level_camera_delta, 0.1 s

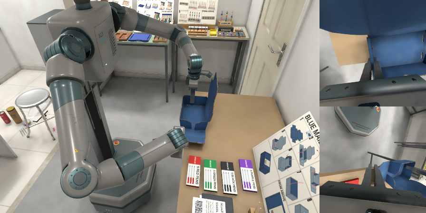R 67 772 641, 11 81 58, 15 -59 79, 9. L 172 773 986, 0 100 0, -18 0 -98, 9. Base. Camera 1590, -2 64 77, 100 4 0

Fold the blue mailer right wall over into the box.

R516448518488500503526 L500500500500501500491
